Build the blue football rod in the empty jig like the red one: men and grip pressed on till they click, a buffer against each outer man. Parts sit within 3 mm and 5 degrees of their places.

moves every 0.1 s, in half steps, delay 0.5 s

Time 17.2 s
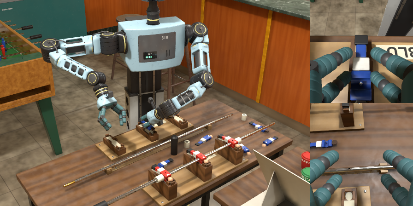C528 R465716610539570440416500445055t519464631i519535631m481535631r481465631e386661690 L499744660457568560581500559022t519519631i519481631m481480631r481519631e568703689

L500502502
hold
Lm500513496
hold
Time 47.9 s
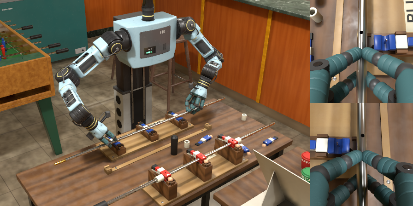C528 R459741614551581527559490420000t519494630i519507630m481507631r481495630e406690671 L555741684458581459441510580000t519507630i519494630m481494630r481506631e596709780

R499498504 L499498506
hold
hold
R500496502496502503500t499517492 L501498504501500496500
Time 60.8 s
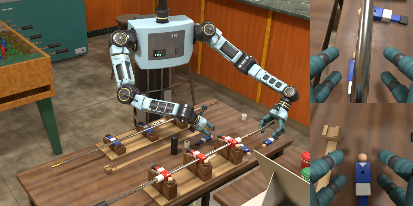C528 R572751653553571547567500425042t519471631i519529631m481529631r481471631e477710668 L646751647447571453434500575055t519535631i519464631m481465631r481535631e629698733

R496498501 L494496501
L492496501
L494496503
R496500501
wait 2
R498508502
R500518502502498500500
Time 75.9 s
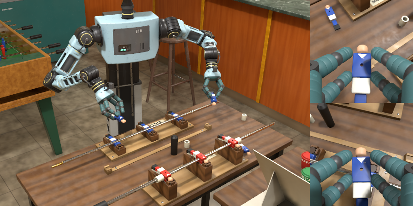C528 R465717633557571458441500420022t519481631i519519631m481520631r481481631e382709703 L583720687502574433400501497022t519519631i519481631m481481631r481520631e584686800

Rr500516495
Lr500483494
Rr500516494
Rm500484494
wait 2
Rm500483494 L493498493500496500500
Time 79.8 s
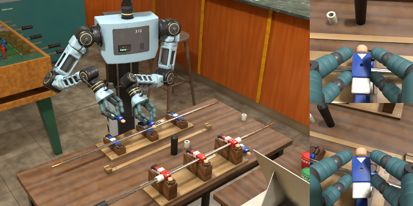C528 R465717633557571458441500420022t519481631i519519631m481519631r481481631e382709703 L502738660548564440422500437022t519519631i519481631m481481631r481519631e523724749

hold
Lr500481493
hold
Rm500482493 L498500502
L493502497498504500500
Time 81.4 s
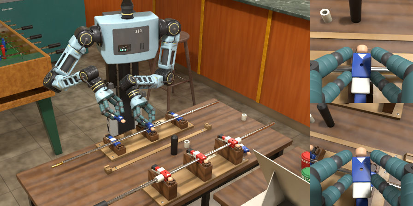C528 R465717633557571458441500420022t519481631i519519631m481519631r481481631e382709703 L501741658546564439420499439022t519519631i519481631m481480631r481519631e523724749

Rm500481492 Lt500502500i500497500m500517493r500484494
Lt500509500i500490500m500510495r500491496
Li500491500m500508495r500493496
Lm500506496r500494496
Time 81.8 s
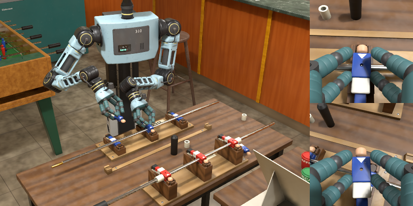C528 R465717633557571458441500420022t519481631i519519631m481519631r481481631e382709703 L501744658546564439420499439022t519519631i519481631m481480631r481519631e523724750

Lm500505497r500495497
Lm500503498r500496498
Lm500502499r500498499
Lm500500499r500499499
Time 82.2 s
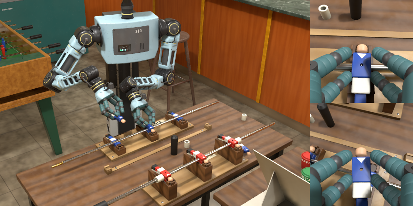C528 R465717633557571458441500420022t519481631i519519631m481519631r481481631e382709703 L501744658546564439420499439025t519521631i519480631m481481631r481519631e523724750

Lm500499500r500500499
Lm500498500r500501500
Lm500497501r500503501
Lm500496501r500504501
Lm500495502r500505502
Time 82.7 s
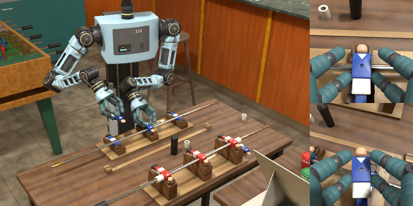C528 R465717633557571458441500420022t519481631i519519631m481519631r481481631e382709703 L501744658546564439420499439040t519528631i519472631m481480629r481521630e523724750

L502494502r500504501
Rr500520493 L502476502m500497501r500503501
L505460503
L511458506
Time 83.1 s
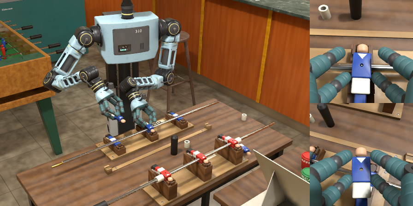C528 R465717633557571458441500420022t519481631i519519631m481519631r481481631e381709703 L501744658546564439420499439040t519528631i519472631m481478629r481522629e523724750

L522470510e502502510
Rr500520492 L537484514e506506523
L543496515e513508528
L535506512e512506522
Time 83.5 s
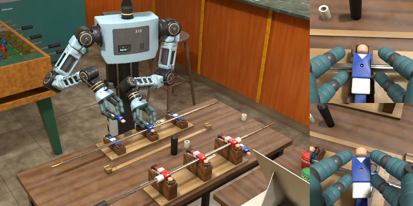C528 R465717633557571458441500420022t519481631i519519631m481519631r481481631e382709703 L501743658546564439420499439040t519528631i519472631m481473631r481527631e523724750

L520512509
hold
hold
L500502502
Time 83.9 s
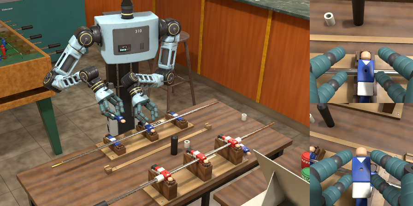C528 R465717633557571458441500420022t519481631i519519631m481519631r481481631e382709703 L503738659545565439420499440040t519528631i519472631m481472631r481527631e524724751

hold
hold
L503504504
Rr500520492 L503508504
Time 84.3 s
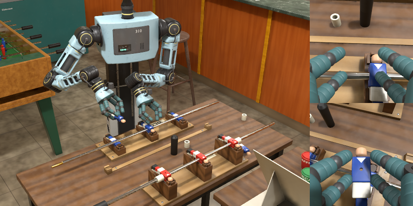C528 R465717634557571458441500420022t519481631i519519631m481519631r481481631e382709703 L508739661545564439420499440040t519528631i519472631m481472631r481527631e525725754

Rr500521491 L501512504
L500514502
L500514502
L500514502r500501500
L501518504
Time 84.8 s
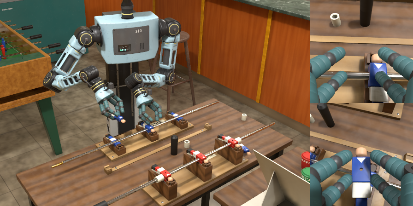C528 R465717633557571458441500420022t519481631i519519631m481519631r481481631e382709703 L507740661546564439420499439040t519528631i519472631m481472631r481527631e525725754

Rm500480493 L501520504
L501520504r500503501
hold
hold
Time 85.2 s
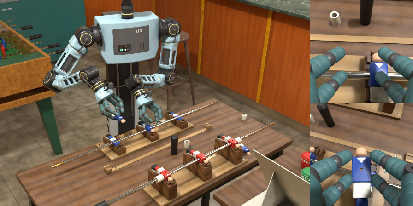C528 R465717633557571458441500420022t519481631i519519631m481519631r481481631e382709703 L508741661546564438421498439040t519528631i519472631m481472631r481527631e525725755

Rm500480492 L501508504t500501500i500499500m500498500r500505502
Rr500520492 L501498506r500506502
Rm500479492 L505478507507502495500m500499500
L516460509509504492500r500506502
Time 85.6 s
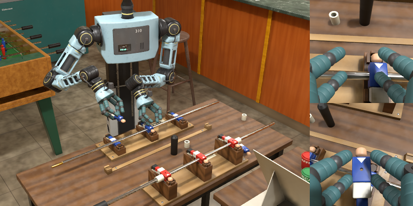C528 R465717634557571458441500419022t519481631i519519631m481520631r481481631e382709703 L508742660545564437421496439040t519528631i519472631m481472631r481526630e526725755

Rr500519492 L544448508512506490500e520500486
L578450507516506489500r500499500e538500487
L617468496522508488500r500497499e556498484
L641484483525510490500e566496484
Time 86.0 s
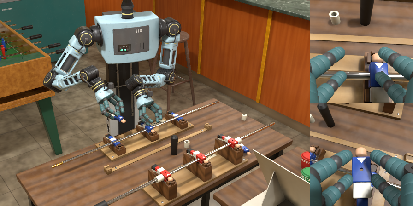C528 R465717634557571458441500420022t519481631i519519631m481520631r481481631e382709703 L508741661545564438421497439042t519529631i519471631m481471631r481528631e526725755

L658500474523510492500e575492487
Rm500479491 L663506469520510497500e577490488
L665510471516508499500e578488494
Rm500478491 L666514473513508502500e577484499
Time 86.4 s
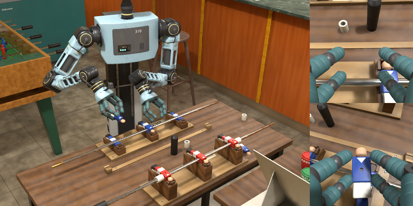C528 R465717634557570458441500420022t519481631i519519631m481520631r481481631e381709703 L515735661546566441419505442042t519529631i519471631m481471631r481532632e528725754

L666516475507508505500e576482503
L666518477503508508500e574480507
L666522477498506511500e570480508
L666526475494504511500e566478507
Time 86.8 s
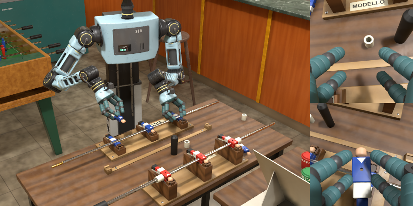C528 R465717633557571458441500420022t519481631i519519631m481520631r481481631e381709703 L540735657546572448416516448042t519529631i519471631m481471631r481529631e539724752

L663532469488504510500e559476502
L658538464484502511500e552474493
L647542456481500509500
L631546450481498507500
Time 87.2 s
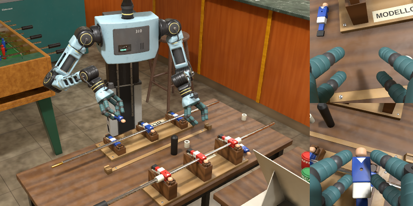C528 R465717633557571458441500420022t519481631i519519631m481519631r481481631e381709703 L566738653541576449413516453042t519529631i519471631m481471631r481529631e551722752

L604546447483498505500
L578542450487498504500
L550532459
L527522471
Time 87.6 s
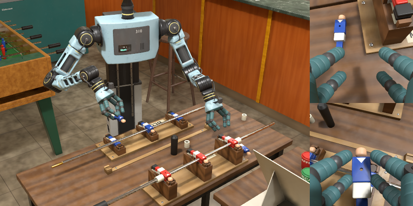C528 R465717634557571458441500420022t519481631i519519631m481519631r481481631e381709703 L592743647535575444412508454042t519529631i519471631m481471631r481529631e561718752

L511512484
hold
hold
hold
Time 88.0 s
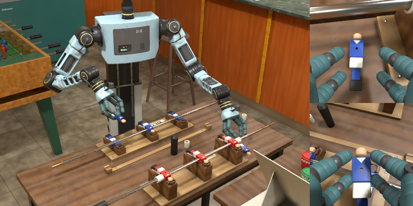C528 R465717633557571458441500420022t519481631i519519631m481519631r481481631e381709703 L607749639533572439412501453042t519529631i519471631m481471631r481529631e565714746

L498500502
hold
hold
Rm500478491
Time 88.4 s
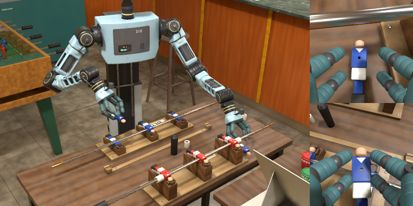C528 R465717634557571458441500420022t519481631i519519631m481519631r481481631e381709703 L611752635533571438412500453042t519529631i519471631m481471631r481529631e566712741

L496498503
Rr500520493
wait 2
Rm500478491
Rr500520492 L502504500
L507510495
Rr500521492 L514518489498502498500
L517526483
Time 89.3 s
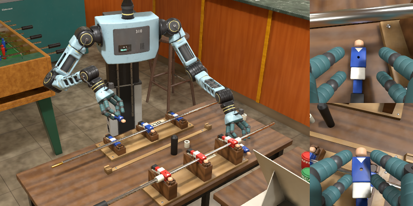C528 R465717634557571458441500420022t519481631i519519631m481519631r481481631e381709703 L611752635533571438412500453042t519529631i519471631m481471631r481529631e565712742

L517532483
L513528483
L508520488
Rr500521492
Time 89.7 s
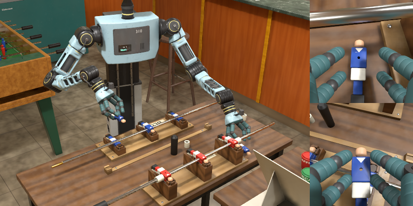C528 R465717634557571458441500420022t519481631i519519631m481519631r481480631e381709703 L612753635533571438412500453042t519529631i519471631m481471631r481529631e565712741

Rr500521491
L500500502
Rm500479492
hold
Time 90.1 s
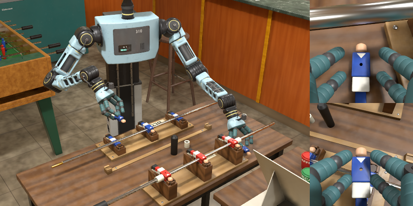C528 R465717633557571458441500420022t519481631i519519631m481519631r481480631e381709703 L614757632533570437412500453042t519529631i519471631m481471631r481529631e565709737

Rr500521491 Lt500495500i500505500m500505500r500495500
Lt500490500
Rr500521491 Lt500495500i500506500m500505500r500494500
Lt500495500i500506500m500505500r500494500
Lt500497500i500505500m500505500r500494500
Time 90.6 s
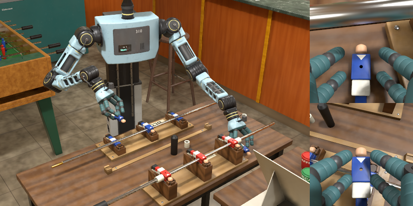C528 R465717634557571458441500420022t519481631i519519631m481519631r481480631e381709703 L615759631533570437412500453042t519529631i519471631m481471631r481529631e565709735

Lt500498499i500504499m500503499r500496499
Lt500490497i500516494m500516495r500484494
Rm500479491 Lt500483493i500526488m500526489r500474488
R498500502 Lt500484494i500524489m500526489r500473488
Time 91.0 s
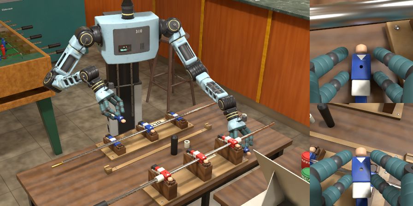C528 R465717634557571458441500420022t519481631i519519631m481519631r481481631e381709703 L615759631533570437412500453030t519522631i519476631m481476631r481524631e565709735

R496508499500506500500 L497492505t500508503i500489504m500501501r500500501
R491522495500512500500 L494486509
R483550485500526500500 L487470521502502500500
R474578478500536500500 L477456530504502497500
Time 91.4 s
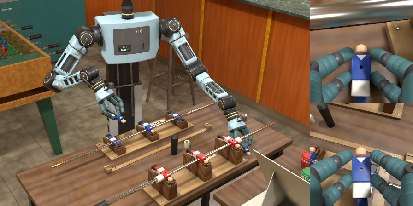C528 R465717634557571458441500420022t519481631i519519631m481519631r481481631e381709703 L615759631533570437412500453012t519515629i519487629m481480630r481519631e565709735

R471594475500542500500 L455442546507502495500m500503500e506524556
R476598480498540500500r500522491 L435432558511502492500m500503499r500497499
R483580487498530500500 L411430569512504490500
R491558495498520500500 L391434574514504487500m500504499r500496499
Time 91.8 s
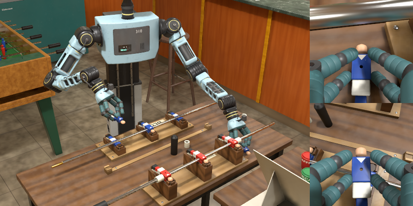C528 R465719633555571456438500422022t519481631i519519631m481519631r481481631e381709704 L614758632533570437412500453015t519517630i519486630m481479632r481521632e565709736

R496532499 L378444580514502485500m500504499
R498514500 L368454582512500486500r500496499
L365462585508498488500e464528559
L365466585r500495499e462526560
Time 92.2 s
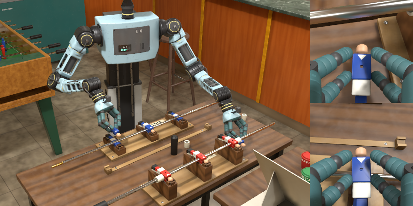C528 R461733628545571445423500436022t519481631i519519631m481519631r481481631e384713711 L607749639535572439411504454022t519519631i519481631m481479632r481521632e566713744

L365470589499496496500m500505498e458522560
L368472592496492501500e452522563
L368474592490488504500r500495498e444520565
L370478592487484508500r500494498e438516564
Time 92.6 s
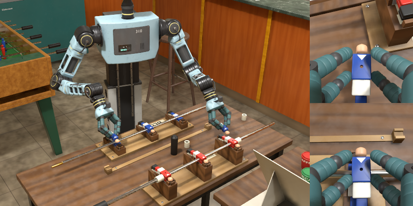C528 R460738628542570442419500441022t519481631i519519631m481519631r481481631e386716715 L588740651539573444411514456022t519519631i519481631m481480632r481521632e562718755

L375488587486482513500e435512566
L388502581485482517500m500506498e437506568
L414516574487484517500r500494498e452498571
L441526567490486514500e470490572
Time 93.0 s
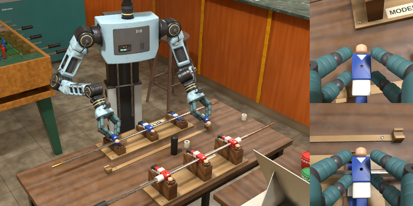C528 R460739628542570442419500441022t519481631i519519631m481519631r481481631e386716715 L567736665543571444413516454022t519519631i519481631m481480631r481521632e556722765

L465526555r500493498e486488559
L482522538
L492514522498498502500
Lm500507498
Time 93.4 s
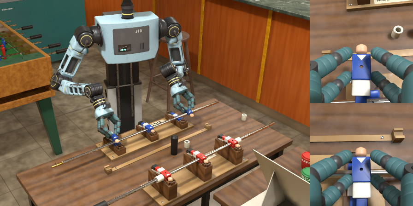C528 R460739628542570442419500441022t519481631i519519631m481519631r481481631e386716714 L548734678543570443417506445022t519519631i519481631m481480631r481520631e546724776

hold
Lr500492498
Rm500478491
Lm500508498
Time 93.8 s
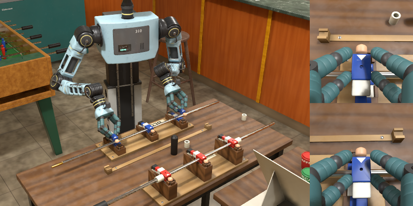C528 R460739628542570442419500441022t519481631i519519631m481519631r481481631e386716714 L542738686543570442419501441022t519519631i519481631m481480631r481520631e542722786

Rm500478491
Rm500478491 L500500502r500492498
Rm500478490
Lr500491498
Lm500509498
L503500504
hold
Lm500509498
L500500502
Lm500510498
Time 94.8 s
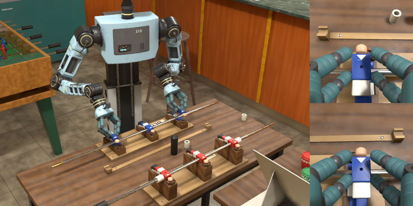C528 R460739628542570442419500441022t519481631i519519631m481519631r481481631e386716714 L542739687542570442419500441022t519519631i519481631m481480631r481520631e542722788

Lr500490497
hold
R503498504 L498498502m500510497
R512502510 L491502497502500502500
R521504517 L483506493505498503500
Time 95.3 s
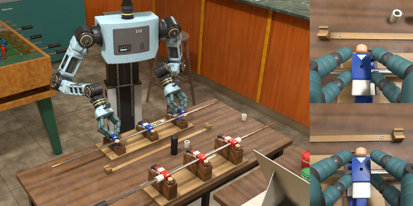C528 R460739628542570442419500441022t519481631i519519631m481519631r481481631e386716714 L542739687542570442419500441022t519519631i519481631m481480632r481520632e543722788

R521508517 L483508493m500510496
R514510512502500500500m500479491r500522491 L489510496r500489496
R505514507r500522490 L496514499
R503518504 L498520502m500510496
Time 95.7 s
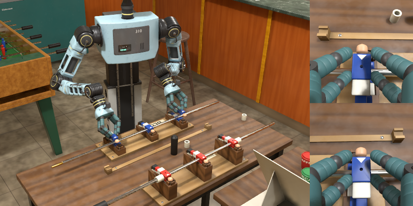C528 R460739628542570442419500441022t519481631i519519631m481519631r481481631e386716714 L542739687542570442419500441022t519519631i519481631m481480632r481520632e542722788

R501522504 L501522504
R500522502 L501520504m500511496
L500514502
hold
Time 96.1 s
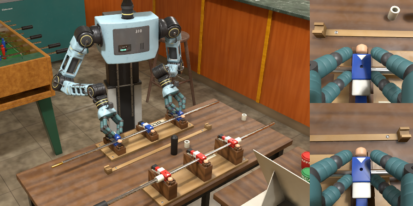C528 R463740630542570443419500441022t519481631i519519631m481519631r481481631e388717715 L539740685542571444420500440022t519519631i519481631m481480632r481520631e540723786

Lr500489496
R500504502r500522491 Lm500511496
hold
L500500502m500512496
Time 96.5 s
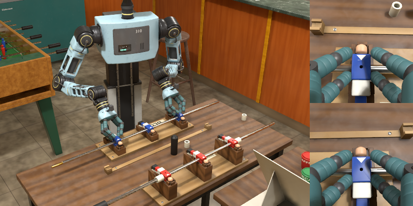C528 R463743630542571443419501441022t519481631i519519631m481519631r481481631e389718716 L540743686542571444420500440022t519519631i519481631m481480631r481519631e540723787

R500500500m500478491
hold
Lr500488496
R500500502
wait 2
